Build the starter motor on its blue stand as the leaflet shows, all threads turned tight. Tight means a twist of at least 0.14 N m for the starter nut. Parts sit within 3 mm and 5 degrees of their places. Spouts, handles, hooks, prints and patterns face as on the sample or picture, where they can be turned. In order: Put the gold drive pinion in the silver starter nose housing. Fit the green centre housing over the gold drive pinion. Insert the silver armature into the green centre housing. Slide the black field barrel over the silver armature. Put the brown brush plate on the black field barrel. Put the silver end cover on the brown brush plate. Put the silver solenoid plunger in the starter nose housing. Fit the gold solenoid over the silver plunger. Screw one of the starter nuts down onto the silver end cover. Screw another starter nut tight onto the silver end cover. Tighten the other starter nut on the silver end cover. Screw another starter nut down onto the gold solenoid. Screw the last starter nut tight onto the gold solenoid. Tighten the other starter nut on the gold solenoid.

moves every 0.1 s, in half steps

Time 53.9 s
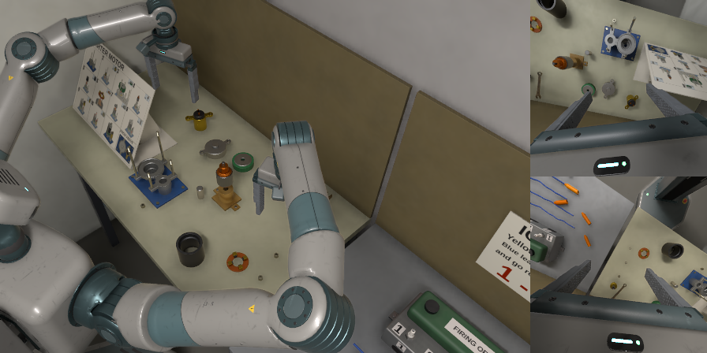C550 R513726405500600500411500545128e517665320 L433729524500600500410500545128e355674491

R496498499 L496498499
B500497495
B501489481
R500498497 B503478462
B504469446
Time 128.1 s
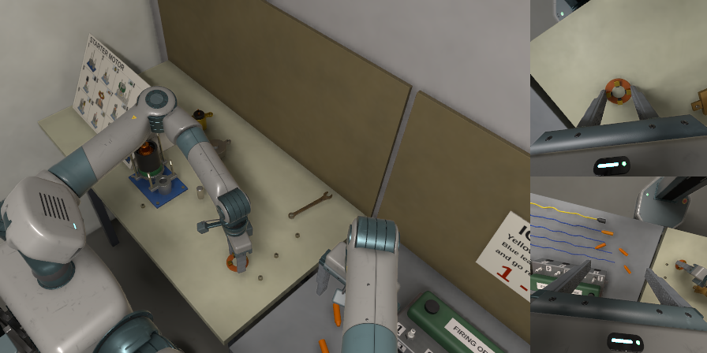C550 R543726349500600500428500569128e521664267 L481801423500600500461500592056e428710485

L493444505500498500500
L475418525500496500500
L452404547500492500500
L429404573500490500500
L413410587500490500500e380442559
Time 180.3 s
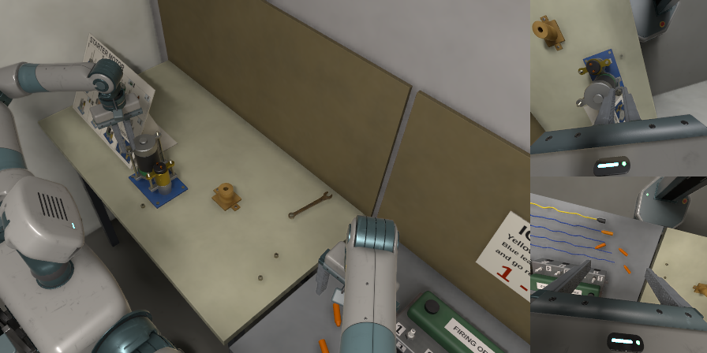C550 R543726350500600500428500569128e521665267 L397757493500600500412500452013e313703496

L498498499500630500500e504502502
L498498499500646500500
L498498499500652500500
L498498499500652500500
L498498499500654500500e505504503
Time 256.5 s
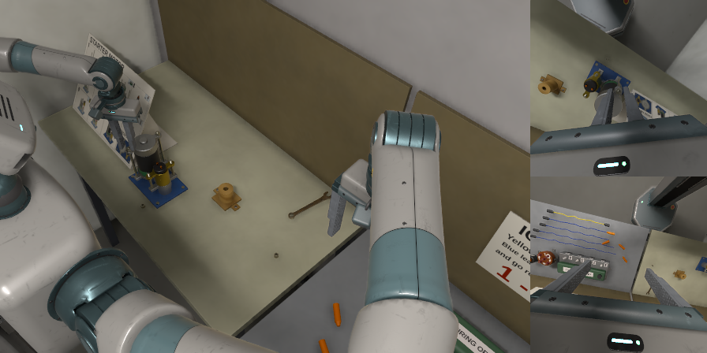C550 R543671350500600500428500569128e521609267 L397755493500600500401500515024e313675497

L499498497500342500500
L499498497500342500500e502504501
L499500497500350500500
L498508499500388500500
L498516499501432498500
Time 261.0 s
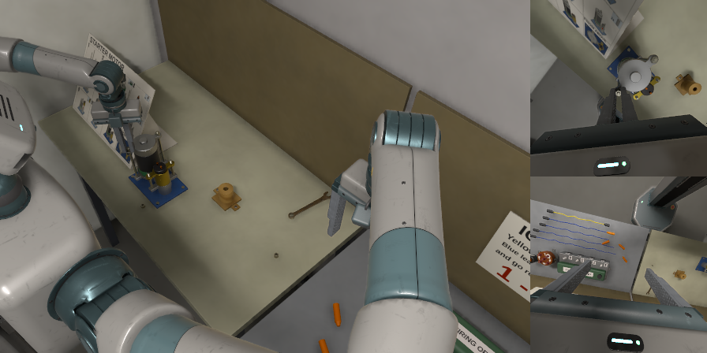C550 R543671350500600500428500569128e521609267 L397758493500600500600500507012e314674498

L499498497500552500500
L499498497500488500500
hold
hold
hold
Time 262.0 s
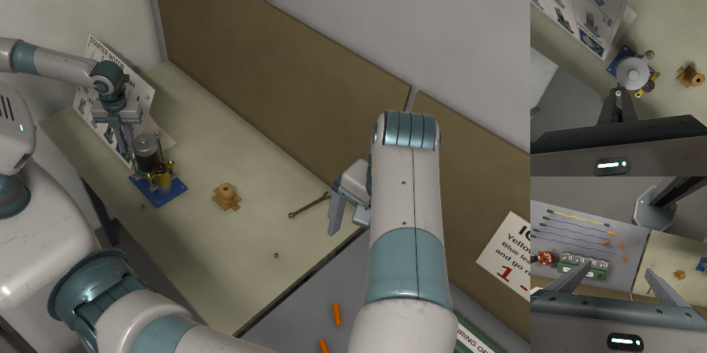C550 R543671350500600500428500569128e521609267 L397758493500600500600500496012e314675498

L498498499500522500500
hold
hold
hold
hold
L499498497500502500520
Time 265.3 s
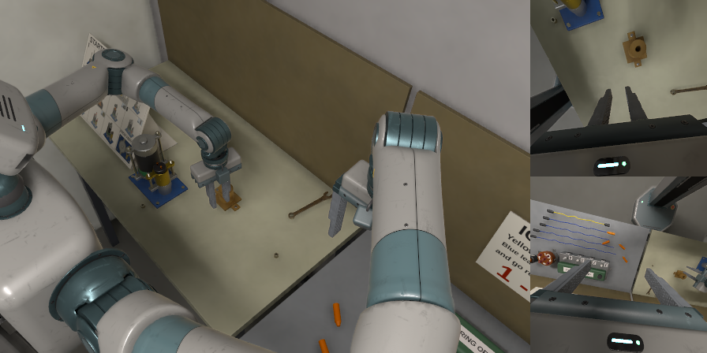C550 R543671349500600500428500569128e521609267 L470770451499600500582500558032e401691498

L617556429499468497500e619546425
L617556429501468498500e616544419
L617556429501468498500e611546412
L616556430501468498500e603544408
L610556434501470498500e596542404
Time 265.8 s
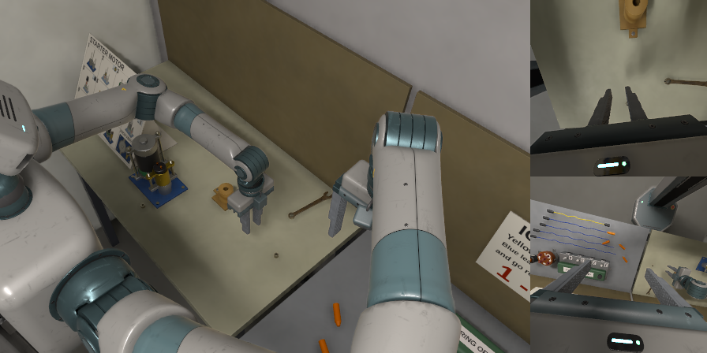C550 R543671349500600500428500569128e521609267 L493781437499600500568501574032e423700483

L594552443501472498500e581538412
L574548455501478498500e563532425
L546534473499484497500
hold
hold
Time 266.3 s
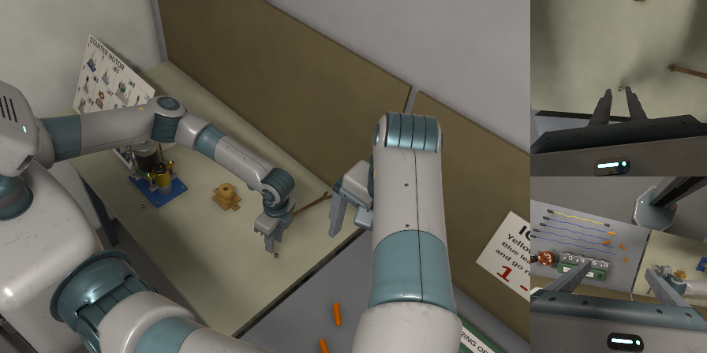C550 R543671349500600500428500569128e521609267 L507789429499600500556501583032e435706470

hold
L498498499501500498500
hold
hold
L501516498
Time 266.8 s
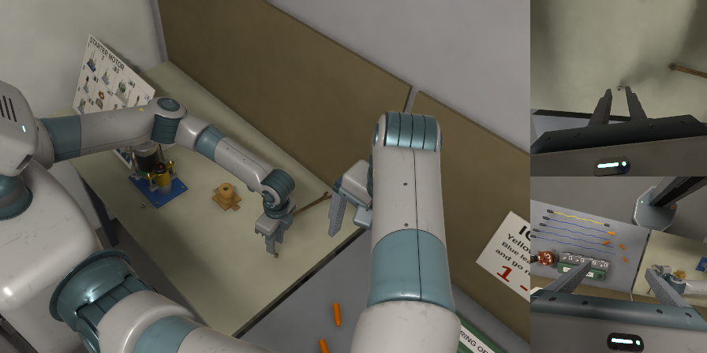C550 R543671349500600500428500569128e521609267 L508790429500600500556500583032e435706470

L504536497500498500500
L506552497500496500500
L506556494
L505550496500496500500
L502540496
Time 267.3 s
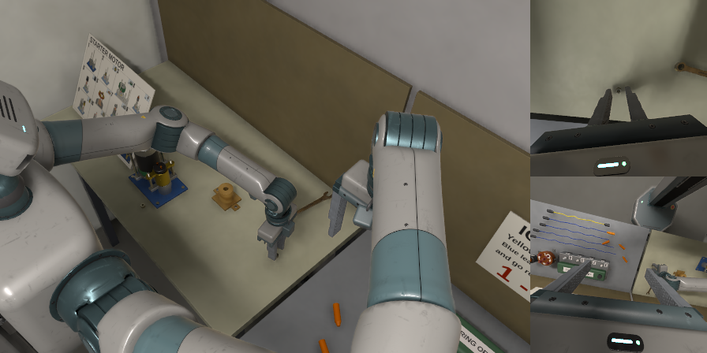C550 R543671350500600500428500569128e521609267 L509798428500600500555500584032e436711466

L498526499
hold
hold
hold
hold
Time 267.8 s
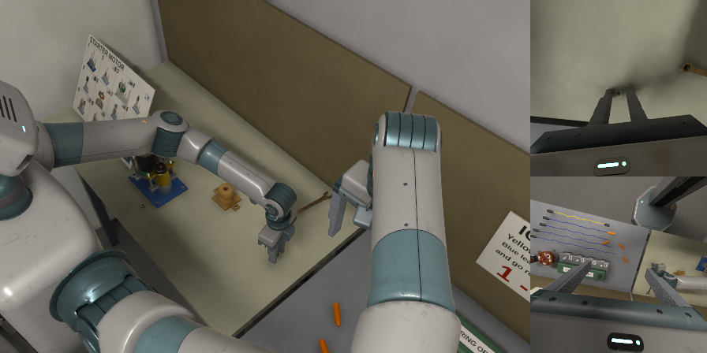C550 R543671350500600500428500569128e521609267 L509802428500600500554500584032e435713465

L498498499501500498468
hold
hold
L497498501500500500500
hold
hold
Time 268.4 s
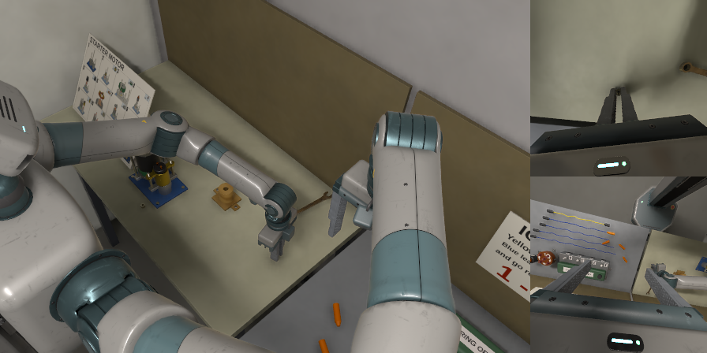C550 R543671350500600500428500569128e521609267 L509802428500600500554500584012e435713465

L497494501
L496472500500496500500
L489444503500488500500
L469420515500476500500
L443408531500462500500e461460565
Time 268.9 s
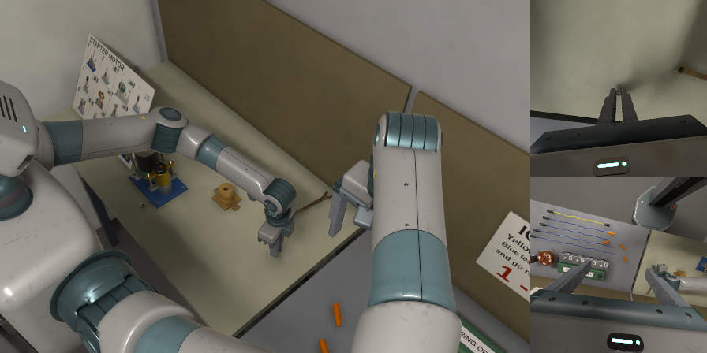C550 R543671349500600500428500569128e521609267 L509796428500600500550499587012e435710468

L412416546500454500500e435464583
L392428558500448500500e415472591
L380440563499446502500e400480590
L377446566499446502500e394484584
L374448567499446502500e388484579
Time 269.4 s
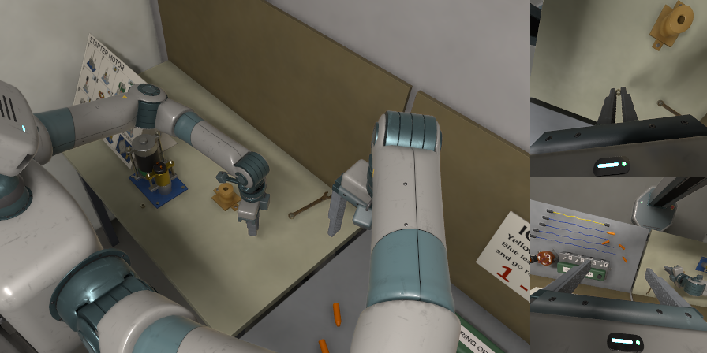C550 R543671350500600500428500569128e521609267 L490782439501600501520499598012e419705484

L374450567499446502500e384484574
L372452566499446502500e380484568
L373450568499446502500e376480563
L373450568499446502500e372478557
L373450568499446502500e369476550
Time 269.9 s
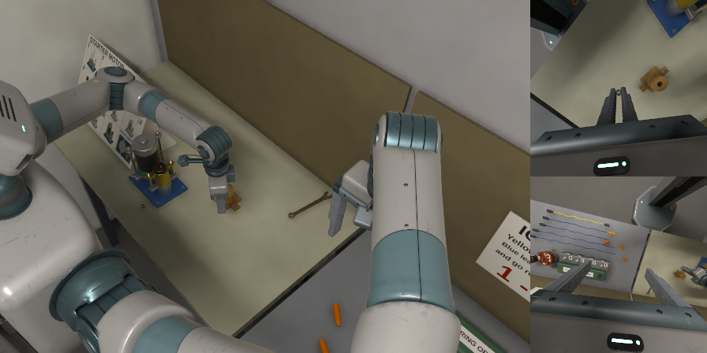C550 R543671350500600500428500569128e521610267 L469774450501600500488500599012e395701498

L374450567499446502500e368472543
L374452567499446502500
L374450567500446500500
L374450567499446502500
L374450567501446503500
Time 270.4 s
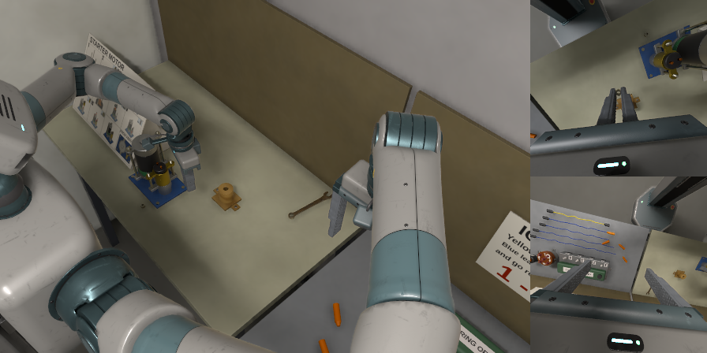C550 R543671350500600500428500569128e521610267 L444764464501600500451500587012e369696505

L374452567501446503500
L374458567502446501500
L375472565500446500500
L384506561500448500500
L399542553500450500500e379490476
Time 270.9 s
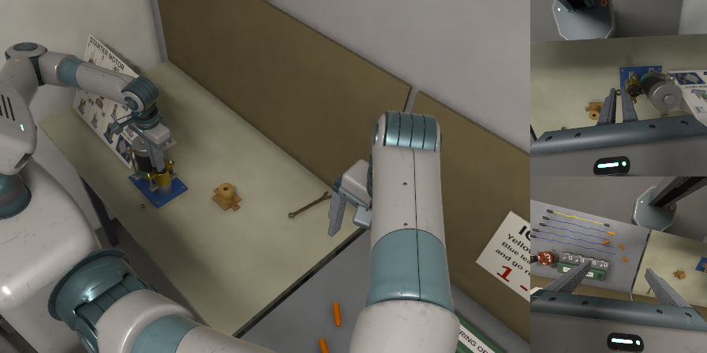C550 R543671350500600500428500569128e521609267 L421757477500600500423500564012e340689505

L428564537500458500500e418502479
L456568522500468500500e454512485
L479550509
hold
L496512500502496501500
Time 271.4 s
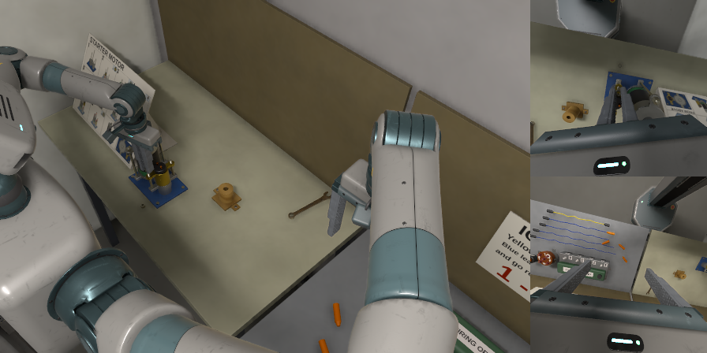C550 R543671350500600500428500569128e521609267 L412768482500600500412500548012e329690502

hold
hold
L498498499500500500500
hold
L501504498
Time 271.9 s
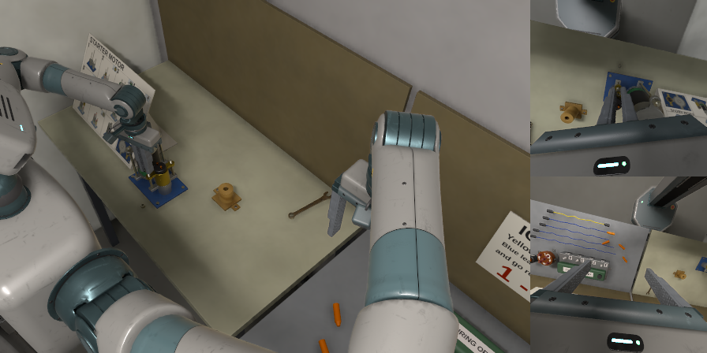C550 R543671350500600500428500569128e521609267 L411768482500600500412500547012e329691502

L501510498
L499520497
L498526499
L498524499
L498520499498508499500
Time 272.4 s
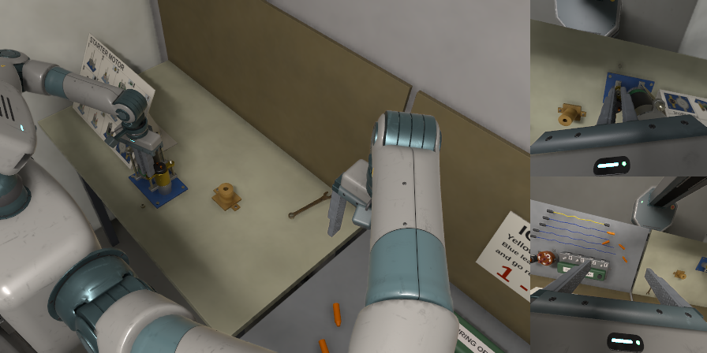C550 R543671350500600500428500569128e521609267 L412772482500600500412500547012e330692501

L499512497498546499500
L498506499500590500500
L498506499500628500500
L498506499500648500500
L498506499500656500500e506486506
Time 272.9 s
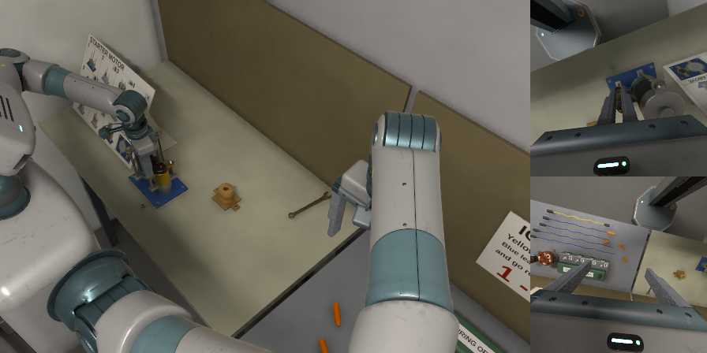C550 R543671350500600500428500569128e521609267 L412773482500600500457500590012e330692502

L498506499500658500500
L496506498500658500500
L496506498500658500500
L496506498500660500500e506484506
L496506498500660500500
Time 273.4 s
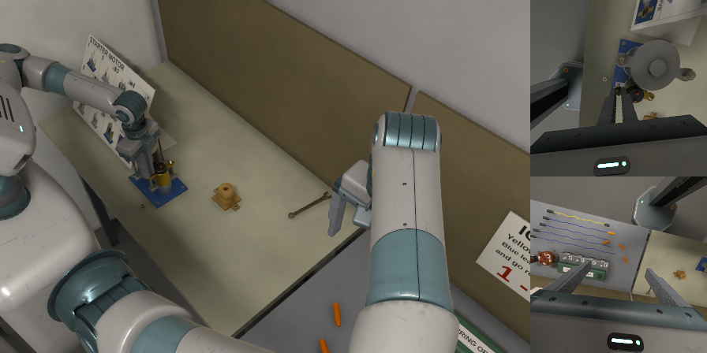C550 R543671350500600500428500569128e521609267 L412773482500600500555500583012e331689502

L496506498500660500500
L496506498500660500500
L496506498500660500500
L498506499500660500500e509484505
L497506501500660500500
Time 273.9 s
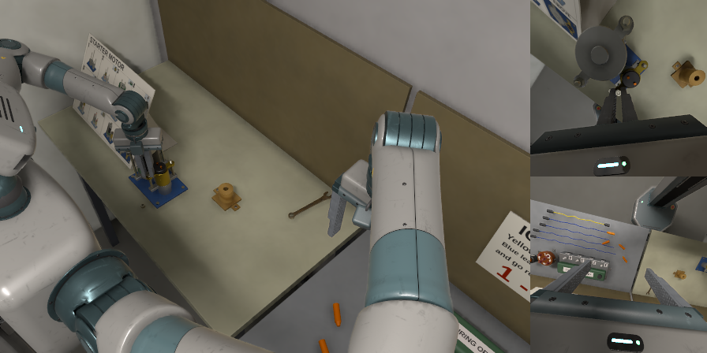C550 R543671350500600500428500569128e521609267 L411773481500600500600500505012e332686503

L497506501500660500500
L497506501500660500500
L497506501500660500500
L497506501500660500500e509484505
L497506501500652500500
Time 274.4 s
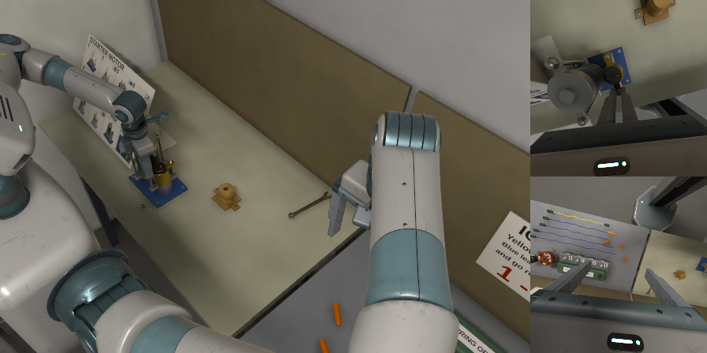C550 R543671350500600500428500569128e521609267 L411773482500600500546500411012e332683504

L498506499500614500500
hold
hold
hold
hold
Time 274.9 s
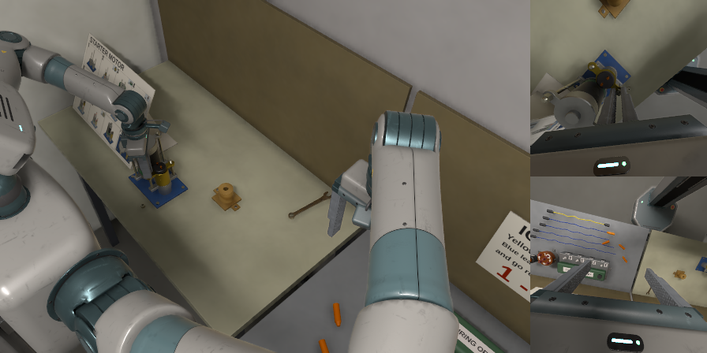C550 R543671350500600500428500569128e521609267 L411773482500600500509500400012e333681504

hold
L498494499500500500510
L498484499500494500505
L500482500500456500500
L500482500500412500500
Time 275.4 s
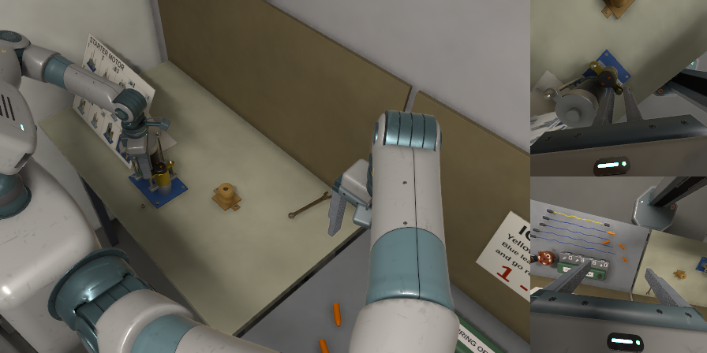C550 R543671350500600500428500569128e521609267 L411771482500600500518500402022e333681504

L499490497500376500500
L498496499500356500500e501510498
L496500498500350500500
L498500499500346500500
L498498499500346500500
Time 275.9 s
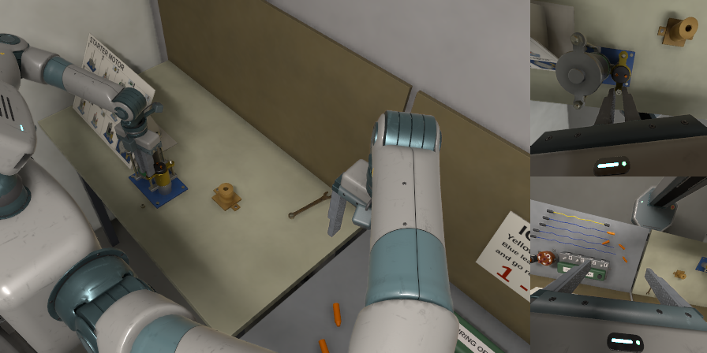C550 R543671350500600500428500569128e521609267 L411771482500600500590500456017e332682504

L498498499500346500500
L498498499500346500500e501510498
L498498499500346500500
L499500497500346500500
L499500497500346500500
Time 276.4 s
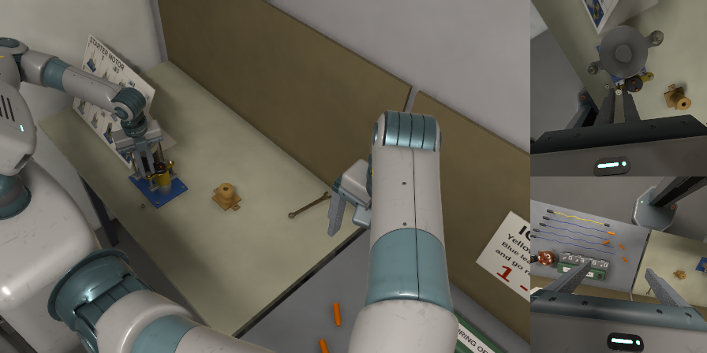C550 R543671350500600500428500569128e521610267 L411771482500600500585500552017e331685503

L498500499500346500500
L498500499500346500500
L498498499500346500500e504512497
L498498499500346500500
L498498499500346500500
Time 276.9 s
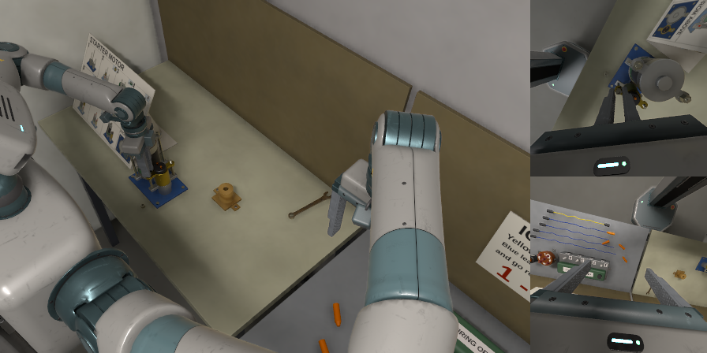C550 R543671350500600500428500569128e521610267 L411771482500600500502500600017e330688502

L498498499500346500500
L498500499500346500500
L498498499500346500500e501510498
L499500497500346500500
L499498497500346500500
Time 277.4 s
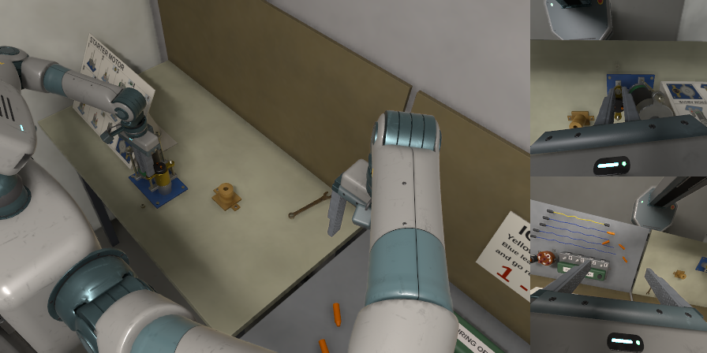C550 R543671350500600500428500569128e521609267 L411771482500600500416500555017e330690502

L499498497500346500500
L496498498500346500500
L498498499500346500500
L498502499500354500500e497516496
L498508499501392498500
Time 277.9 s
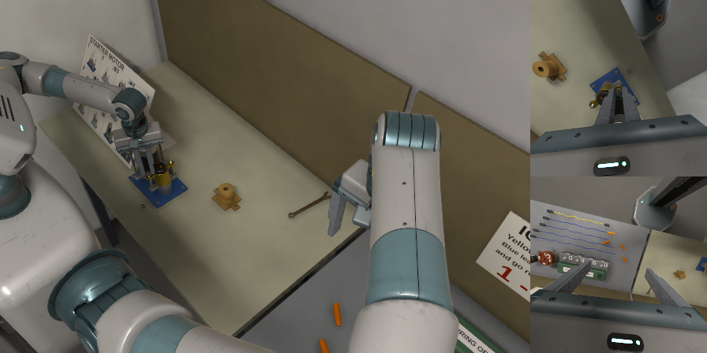C550 R543671350500600500428500569128e521609267 L411771482499600500408500460017e329694501

L498514499501436498500
L498514499
L498508499500490500500
hold
hold
hold
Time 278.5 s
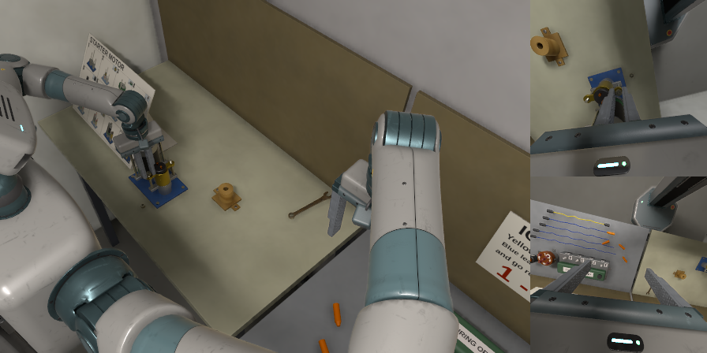C550 R543671350500600500428500569128e521609267 L411773482500600500418500443017e329695500

L498500499500544500483
L498500499500590500500
L498498499500630500500e503484506
L498498499500646500500
L498498499500652500500
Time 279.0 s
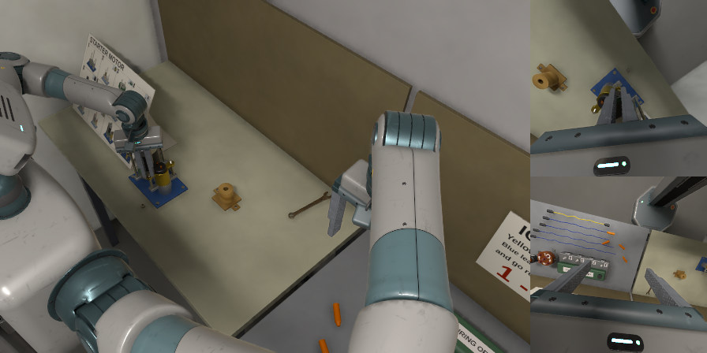C550 R543671350500600500428500569128e521610267 L411773482500600500400500493012e330694501

L498498499500654500500
L498498499500656500500e506484506
L498498499500656500500
L498498499500656500500
L498498499500654500500
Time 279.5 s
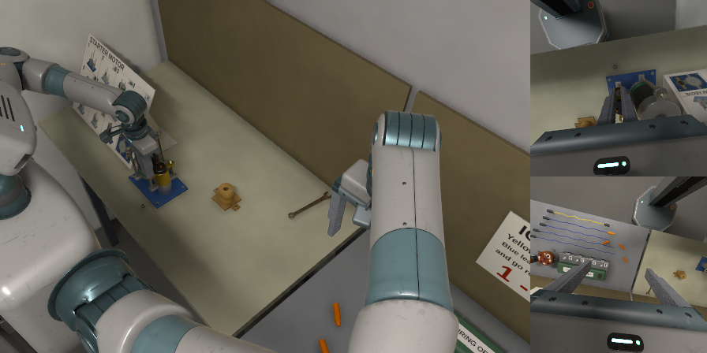C550 R543671350500600500428500569128e521609267 L411773482500600500441500581012e330691502

L498498499500654500500e511482506
L498498499500654500500
L496498498500656500500
L496498498500656500500
L496498498500656500500
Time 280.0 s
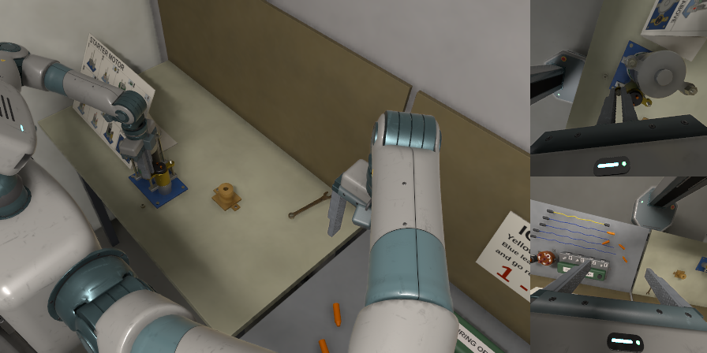C550 R543671350500600500428500569128e521609267 L411773482500600500537500593012e331688503

L496498498500656500500e511480506
L496498498500656500500
L496498498500654500500
L496498498500654500500
L498498499500654500500
